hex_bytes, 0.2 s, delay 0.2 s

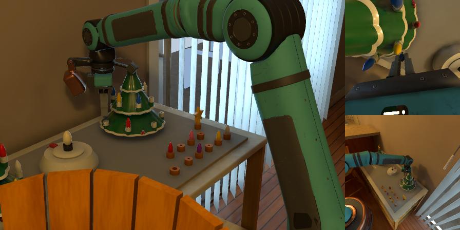R -187 531 1239, 0 100 0, 14 0 -99, 12. Camera 613, 1 40 92, 100 -2 0

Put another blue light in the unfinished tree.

80980884E800800800EB7
